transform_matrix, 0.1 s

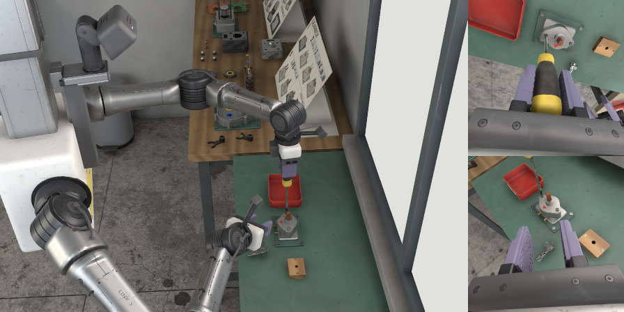R 507 -135 155, 64 64 -42, 71 -70 0, 36. L 620 4 214, 0 -1 -100, -5 -100 1, 29. Base. Camera 249 -1225 1280, 14 77 -62, 98 -21 -4
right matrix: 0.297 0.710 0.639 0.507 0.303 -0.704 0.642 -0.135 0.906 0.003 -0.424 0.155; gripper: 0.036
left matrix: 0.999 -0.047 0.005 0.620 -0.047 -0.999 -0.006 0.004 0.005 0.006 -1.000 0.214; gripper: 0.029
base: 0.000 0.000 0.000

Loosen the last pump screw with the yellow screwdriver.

right matrix: 0.297 0.710 0.639 0.507 0.303 -0.704 0.642 -0.136 0.905 0.002 -0.424 0.155
left matrix: 0.972 -0.236 0.004 0.620 -0.236 -0.972 -0.006 0.004 0.005 0.005 -1.000 0.208; gripper: 0.000
